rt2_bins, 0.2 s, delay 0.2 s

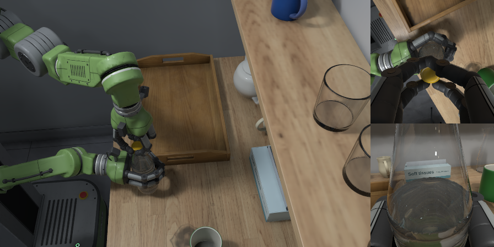R 590 -214 98, 98 -16 -8, -16 -99 0, 0, tips 18 -6 143, 18 3 143, -18 4 143, -18 -6 143. L 542 -206 216, 1 0 -100, 90 -43 1, 0, tips 21 -3 141, 18 -7 147, -18 -11 145, -18 8 144. Camera 644 -718 946, 2 62 -79, 100 -7 -3

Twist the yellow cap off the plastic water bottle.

0 128 128 128 128 128 128 255 128 128 128 128 128 128 128 128 128 128 128 128 128 128 128 128 129 190 255 128 128 128 128 128 128 128 128 128 128 128 128
